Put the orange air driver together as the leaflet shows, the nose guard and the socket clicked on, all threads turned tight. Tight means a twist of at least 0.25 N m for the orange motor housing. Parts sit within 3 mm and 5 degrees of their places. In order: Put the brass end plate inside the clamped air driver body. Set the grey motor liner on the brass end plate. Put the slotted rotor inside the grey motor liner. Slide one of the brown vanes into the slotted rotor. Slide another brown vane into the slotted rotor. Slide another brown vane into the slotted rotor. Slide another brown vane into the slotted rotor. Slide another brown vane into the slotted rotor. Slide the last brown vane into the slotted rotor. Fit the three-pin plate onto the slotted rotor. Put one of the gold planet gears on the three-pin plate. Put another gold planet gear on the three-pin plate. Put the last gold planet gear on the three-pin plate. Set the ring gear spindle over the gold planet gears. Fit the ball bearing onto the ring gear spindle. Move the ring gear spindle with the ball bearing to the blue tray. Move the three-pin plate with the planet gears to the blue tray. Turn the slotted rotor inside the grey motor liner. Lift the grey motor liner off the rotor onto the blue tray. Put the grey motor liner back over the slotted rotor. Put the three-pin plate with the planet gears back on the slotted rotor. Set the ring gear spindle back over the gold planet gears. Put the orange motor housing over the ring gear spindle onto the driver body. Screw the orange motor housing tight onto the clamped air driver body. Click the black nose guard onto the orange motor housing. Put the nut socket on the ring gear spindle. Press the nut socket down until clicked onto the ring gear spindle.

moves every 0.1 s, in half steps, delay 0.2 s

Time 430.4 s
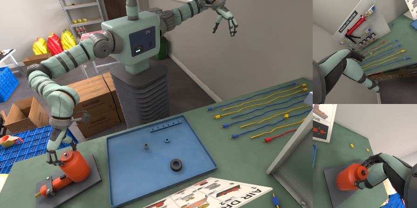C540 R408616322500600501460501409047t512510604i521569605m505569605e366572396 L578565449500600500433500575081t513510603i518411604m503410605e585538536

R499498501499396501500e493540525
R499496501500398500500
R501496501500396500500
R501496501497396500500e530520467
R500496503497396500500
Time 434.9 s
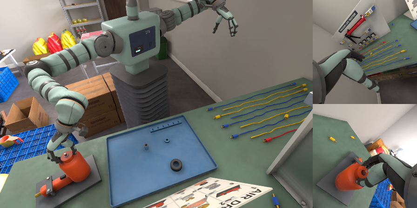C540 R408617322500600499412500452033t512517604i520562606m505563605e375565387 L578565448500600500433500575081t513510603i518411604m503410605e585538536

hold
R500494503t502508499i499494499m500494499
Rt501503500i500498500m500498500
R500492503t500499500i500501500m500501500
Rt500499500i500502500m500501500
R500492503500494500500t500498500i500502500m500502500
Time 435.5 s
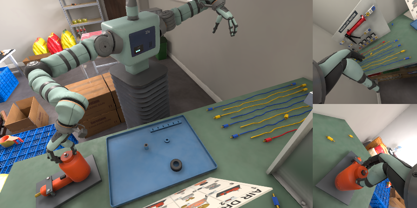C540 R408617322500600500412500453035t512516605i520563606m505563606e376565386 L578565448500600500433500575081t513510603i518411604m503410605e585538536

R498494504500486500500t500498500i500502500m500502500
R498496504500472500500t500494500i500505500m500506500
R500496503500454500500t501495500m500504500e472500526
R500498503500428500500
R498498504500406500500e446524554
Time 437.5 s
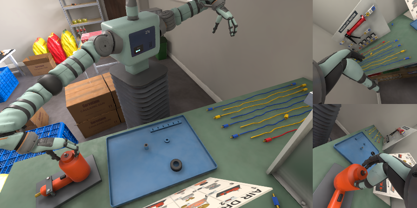C540 R408617322501600500594499534047t513509605i520569606m506569606e380579385 L578565448500600500433500575081t513510603i518411604m503410605e585538536

hold
hold
hold
hold
hold
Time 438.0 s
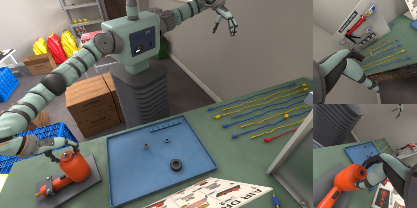C540 R408616322501600500584499554047t513509605i520569606m506569606e388576379 L578565449500600500433500575081t513510603i518411604m503410605e585538536

R503500503499502501500t500505500i500496500m500494500
R501502504499506501500
R498500504500508500500t500505500i500495500
R498498504500510500500t500504500i500494500m500494500
R500496503500520500500t500504500i500494500m500494500
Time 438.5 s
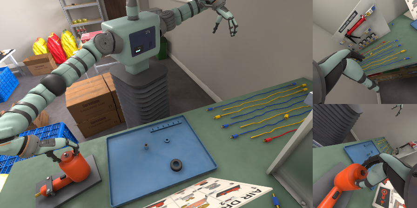C540 R408617322500600500586500551040t513513605i520566606m506564606e388577379 L578565448500600500433500575081t513510603i518411604m503410605e585538536

R500496503500534500500t500501500i500494500m500499500
R500496503500550500500t501508499i499495499m499495498
R498498504500566500500t503525493i498487497m499487495
R498498504499586499500t506540483i497480493m499480491e432522562
R498496504499602499500t507543480i497478492m499479491
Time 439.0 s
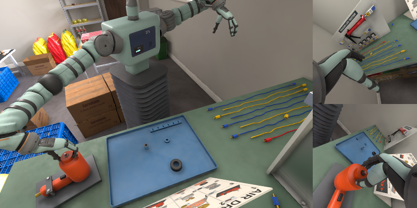C540 R408617322499600500598501521034t511515605i520561606m505561605e380579384 L578565449500600500433500575081t513510603i518411604m503410605e585538536

R498496504499608499500t508543480i497476492m499478491
R500496503499606499500e446492562
R500496503499606499500e458476546
R501496504499608499500t507542479i498475491e470464530
R501496504500608500500
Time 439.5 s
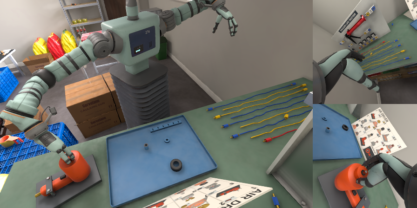C540 R408617322499600500574501432031t511518604i520561606m503560605e363580402 L578565449500600500433500575081t513510603i518411604m503410605e585538536

R501496504499602499500
R501496504499582499500
R503494503499562499500
R503496503500554500500
R501496504500550500500t511542479i494476491m501477490
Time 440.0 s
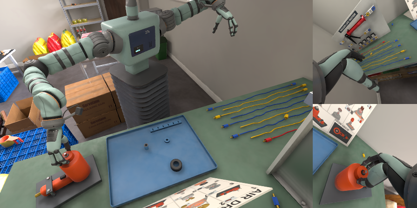C540 R408617322500600500494500400030t509518604i523560605m504560605e360569403 L578565448500600500433500575081t513510603i518411604m503410605e585538536

R501496504500550500500
R503496503500550500500
R503496503500550500500
R503496503500550500500
R501496504500552500500
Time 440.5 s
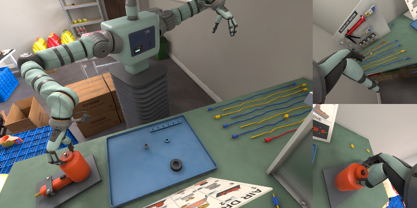C540 R408617322500600500449500414030t508518604i521560605m508561605e366559395 L578564449500600500433500575081t513510603i518411604m503410605e585538536

R500496503500552500500t515542479
R501494504500550500500
R501494504500546500500
R501494504500530500500t519542478m495475489
R501494504
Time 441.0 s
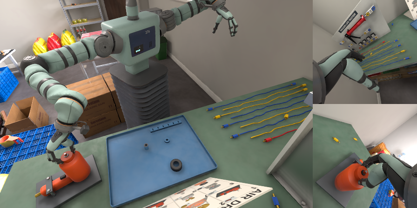C540 R408617322500600499416500445030t505518604i522560605m510561606e374560388 L578565448500600500433500575081t513510603i518411604m503410605e585538536

R501494504500500500500
Rt521543477i495476491m493474488
hold
hold
Rt520543477m497475489
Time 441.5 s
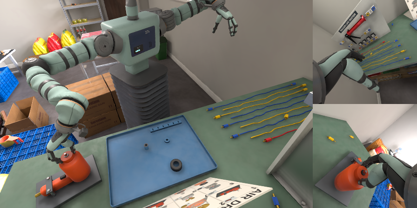C540 R408617322500600499413499451030t506518604i521560605m509561606e375562386 L578564449500600500433500575081t513510603i518411604m503410605e585538536

hold
R500496503500506500500
R500496503500512500500
R501494504500516500500
R501496504500516500500
R501496504499512499500
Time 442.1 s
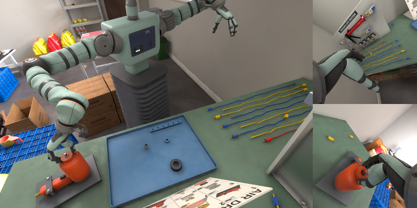C540 R408617322499600499412499452031t507518604i520560605m507561606e376562386 L578565449500600500433500575081t513510603i518411604m503410605e585538536

hold
hold
hold
hold
R501496504500500500500
hold
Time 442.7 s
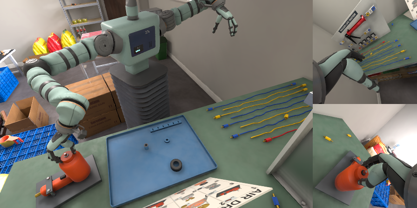C540 R408617322500600499410499457030t506518604i521560605m507561606e376562385 L578565448500600500433500575081t513510603i518411604m503410605e585538536

hold
hold
Rt517536485i497479493m497478491
R500494503500508500500t508515497i498492498m498491497
R500494503500512500500t500499500i500501500m501500500
Rt500499500m502502500
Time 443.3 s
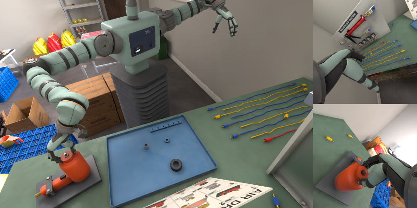C540 R408617322500600499411499455030t506518604i521560605m506561606e376562386 L578565448500600500433500575081t513510603i518411604m503410605e585538536

Rt501498500i499502500m502502500
Rt502498500i499502500m501502500
Rt502495500i499504500m501504500
Rt505490500i499510500m500509499
Rt505487500i500515499m499513499
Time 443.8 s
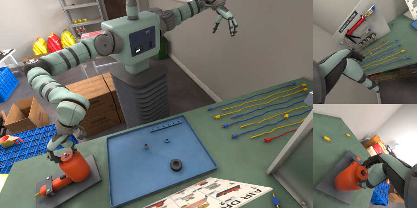C540 R408617322500600499409499459036t505515604i521563606m507565606e377563385 L578565449500600500433500575081t513510603i518411604m503410605e585538536

Rt505490500i500511499m499509499
Rt503495501i500504500m499504500
Rm499500500
R500494503t501501500
R506476500500498500500t501501500i500499500
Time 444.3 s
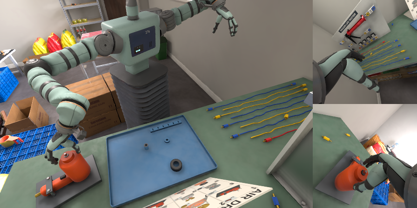C540 R408617322500600499409499459062t512502604i520577605m506577605e377563385 L578565449500600500433500575081t513510603i518411604m503410605e585538536

R517458498500494500500
R546458491500484500500
R576470483500474500500
R597484482500468500500
R607492487500466500500
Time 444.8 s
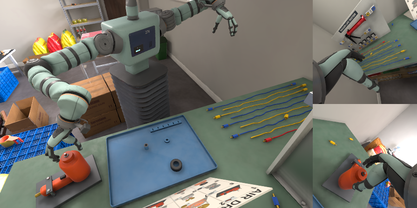C540 R415610320500600499413499451061t513503604i520576605m505576605e379562383 L578565449500600500433500575081t513510603i518411604m503410605e585538536

R606494495499466499500
R605496502499466499500e562544476
R606496509499468499500e565542479
R605496515500468500500
R605496518500466500500
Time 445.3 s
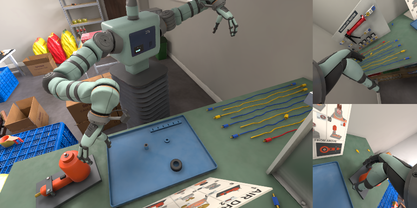C540 R444609318500600499432499426061t513503605i520576605m505576605e395573375 L578565449500600500433500575081t513510603i518411604m503410605e585538536

R605496518499466499500
R604498519500466497500
R602498521501466499500
R602500521500466500500
R602506521499466499500
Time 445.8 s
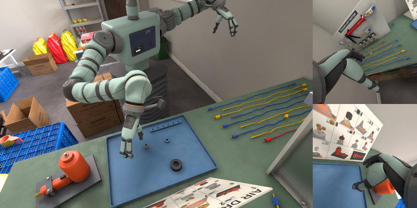C540 R474609322500600500459500409061t513503605i520576605m505576605e413580371 L578565449500600500433500575081t513510603i518411604m503410605e585538536

R594528517499470499500
R580550511500472497500
R558574507500476497500
R532592503499480499500
R511598501499482499500
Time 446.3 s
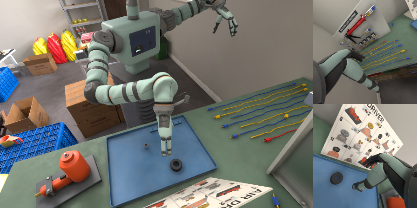C540 R500617326500600500487500401061t513503605i520576605m505576605e431585372 L579565449500600500433500575081t513510603i518411604m503410605e585538536

R499596501499484499500
R494578500499490499500
R496556501
R496530501
R496508501501500499500
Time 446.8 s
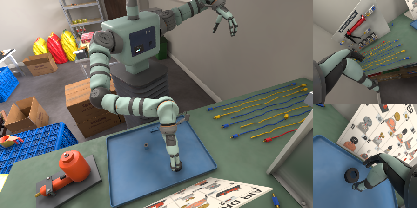C540 R503642326500600499501499400061t513503605i520576605m505576605e432595376 L578565449500600500433500575081t513510603i518411604m503410605e585538536

hold
hold
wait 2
R497496500
R496496498
hold
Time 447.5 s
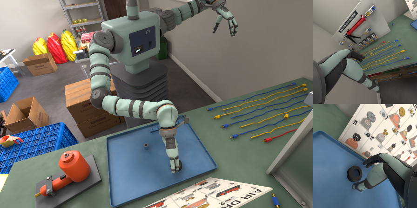C540 R502645326500600500501500400061t513503605i520576605m505576605e431596377 L578565449500600500433500575081t513510603i518411604m503410605e585538536

hold
hold
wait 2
R506510503499508501500
R513524502499514501500
R510526502500510500500
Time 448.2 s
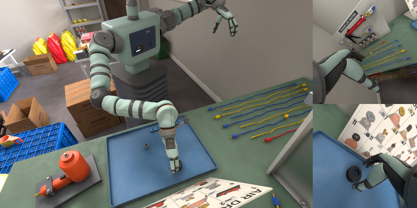C540 R502645326500600500500500400061t513503605i520576605m505576605e431596377 L578565449500600500433500575081t513510603i518411604m503410605e585538536

R501520501
R499510501
hold
hold
hold
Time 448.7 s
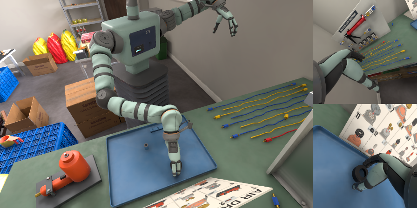C540 R504651326500600500494500400061t513503605i520576605m505576605e436599379 L578565449500600500433500575081t513510603i518411604m503410605e585538536

Rt500503500i500497500m500497500
Rt500505500i500495500m500495500
Ri500495500m500495500
Rt500505500i500495500m500495500
Rt500504500i500495500m500495500
Rt500504500i500495500m500495500
Rt500504500i500495500m500495500
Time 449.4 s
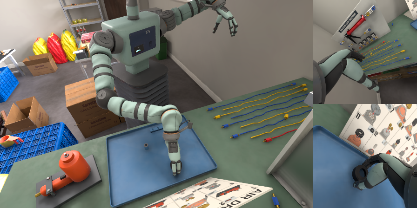C540 R504651326500600500494500400051t513507605i520570605m505571605e436599379 L578565449500600500433500575081t513510603i518411604m503410605e585538536

Rt499500500i500499500m500495500
Rt500499500i500501500m500495500
Rt500508499i500496499m500497499
Rt501518498i499492499m500495498
Rt502525495i499489498m500492497
Rt502523496m500491498
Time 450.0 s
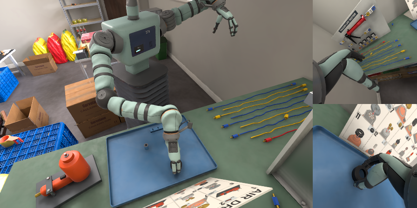C540 R504651326500600500494500400044t513509605i520566605m505564606e436599379 L578565449500600500433500575081t513510603i518411604m503410605e585538536

Rt502523495i499488498m500489497
Ri499487498
hold
hold
R499472501
R499442501
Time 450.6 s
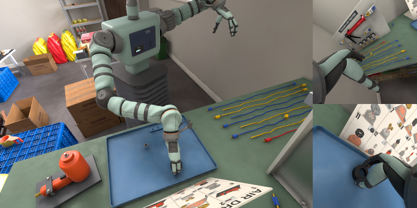C540 R504651326500600500494500400041t513512604i521566605m505565605e436599379 L578565449500600500433500575081t513510603i518411604m503410605e585538536

R497418503e492470483
R497400503
R496392501
R494388503500498500500
R483392508
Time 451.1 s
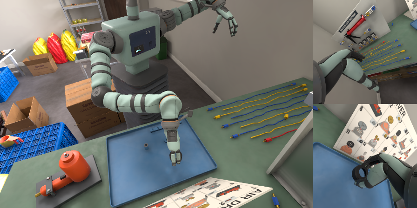C540 R504631326500600500494500400041t513512604i521566605m505565605e434593375 L578565449500600500433500575081t513510603i518411604m503410605e585538536

R464400514500498500500
R437422520500496500500e445468487
R413444520501496501500
R397468518501496501500
R390486513501494501500
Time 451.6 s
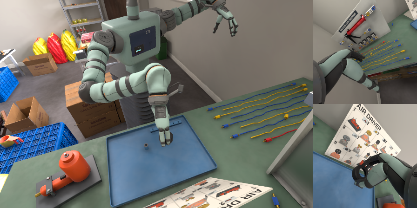C540 R494606329500600499497499400041t513512604i521566605m505565605e426584371 L579565449500600500433500575081t513510603i518411604m503410605e585538536

R388496504503494500500
R388500499503492500500
R388500493501490501500
R390498489501490501500e403476545
R390498486500490500500e411478551
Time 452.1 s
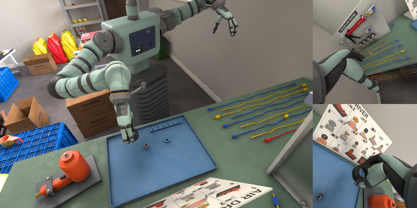C540 R464604330501600500504500400041t513512604i521566605m505565605e396578376 L578565449500600500433500575081t513510603i518411604m503410605e585538536

R392498485499490501500e419478554
R393496483500488503500e435498553
R393496483501488501500
R392498485500486500500
R392502488499486501500
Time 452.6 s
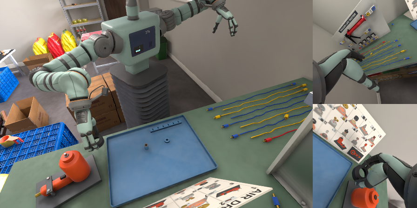C540 R435604326500600500515500401041t513512604i521566605m505565605e372573390 L578564449500600500433500575081t513510603i518411604m503410605e585538536

R397510491500486503500
R411520494500488503500
R446532497499492501500t503522495
R480538502e504536513
R497524503501500501500
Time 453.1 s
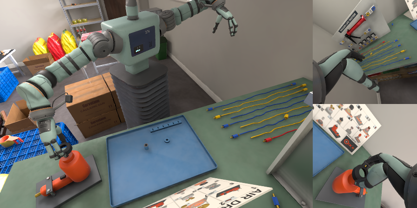C540 R408607322500600499528499404041t513512604i521566605m505565605e362582403 L578565449500600500433500575081t513510603i518411604m503410605e585538536

hold
hold
hold
hold
hold
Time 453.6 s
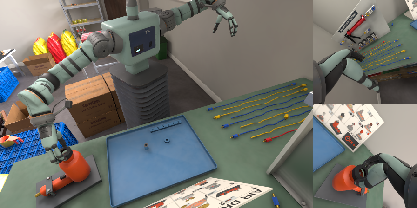C540 R407612322500600500529500404041t514512604i521566605m505565605e363587405 L578565448500600500433500575081t513510603i518411604m503410605e585538536

hold
R501496504
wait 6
R501498501
R500498500500500497500
R500500500
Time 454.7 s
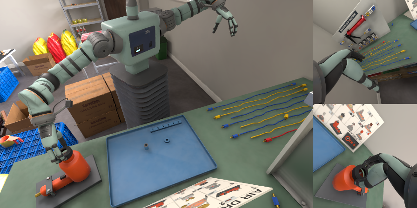C540 R407612322500600500529500404041t514512604i521566605m505565605e363587405 L578565449500600500433500575081t513510603i518411604m503410605e585538536

R501502501
R500502503
R500502503
R500502503t501522495
R500500503
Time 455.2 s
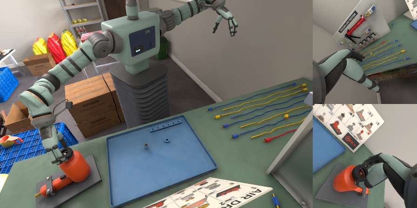C540 R407613322501600500529500404041t514512604i521566605m505565605e363588405 L578565449500600500433500575081t513510603i518411604m503410605e585538536

R500502503
R500506503
R499506501
R499506501
R500506503
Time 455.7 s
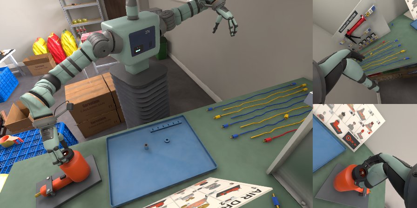C540 R407615322501600500529500404041t513512604i521566605m505565605e363589406 L578565449500600500433500575081t513510603i518411604m503410605e585538536

R500504503
R500500503
R500498503
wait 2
Rt502535489i498481496m499483495
R500500503t505548478i497473492m499476491
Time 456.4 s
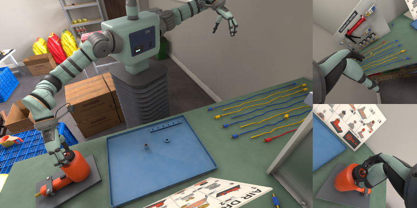C540 R407617322501600500529500404041t513512604i521565605m505565605e363590406 L578565449500600500433500575081t513510603i518411604m503410605e585538536

R500502503t505549476m499475490
R500504503t506550475i496471491m499474490
R500508503
R499512501m500474489
R497516500
R497520500
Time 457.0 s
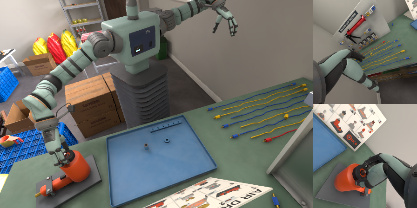C540 R408617322501600500529499404039t512513604i519565605m503564605e364590406 L578565449500600500433500575081t513510603i518411604m503410605e585538536

R499524501
R499526501
R497530500
R497532500
hold
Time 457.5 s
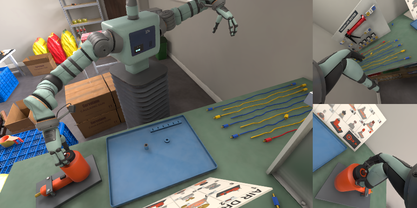C540 R408617322501600499528499404039t512513604i518565605m506565605e364591406 L578565449500600500433500575081t513510603i518411604m503410605e585538536

hold
R497520500
R499512501
R499504501
R499498501
